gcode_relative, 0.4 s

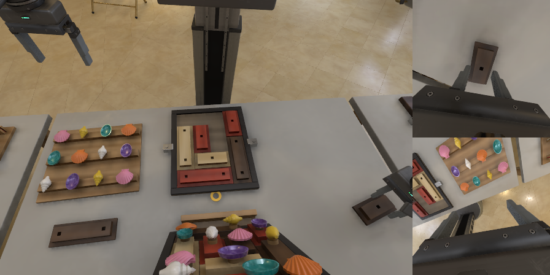R 404 -349 1072, 0 0 -100, 0 -100 0, 110. L 607 502 827, 0 0 -100, -88 -47 0, 47. Camera 807 32 1393, -54 -4 -84, -9 100 1

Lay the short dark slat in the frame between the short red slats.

T2 G91 G1 X-0.2 Y-0.1 Z-4.3
